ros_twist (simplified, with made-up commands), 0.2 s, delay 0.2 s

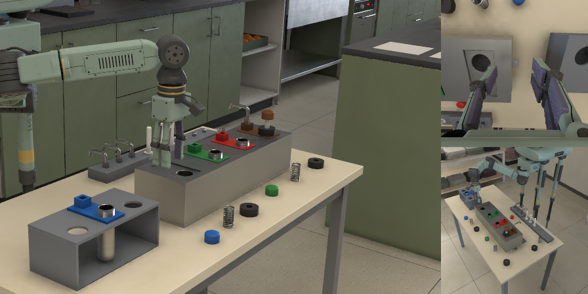R 742 8 177, 1 1 -100, 2 -100 -1, 54. Base. Camera 1713 -1282 753, -51 80 -32, 83 56 5

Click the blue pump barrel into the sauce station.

twist: {linear: {x: 0.010, y: -0.228, z: 0.013}, angular: {x: 0.00, y: 0.00, z: 0.00}}
gripper: {position: 0.054}
cmd_vel: {linear: {x: 0.000, y: 0.000}, angular: {z: 0.00}}
